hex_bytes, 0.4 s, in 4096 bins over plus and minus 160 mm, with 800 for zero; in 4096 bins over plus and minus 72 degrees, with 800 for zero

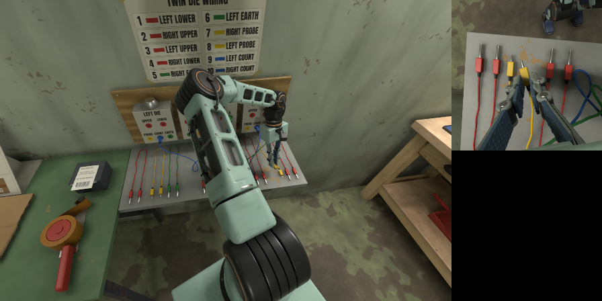R 209 679 548, 12 96 -26, -87 -2 -49, 12. Camera 750, 0 74 67, 100 0 0

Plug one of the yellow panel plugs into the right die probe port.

70D83A555922805455FFF
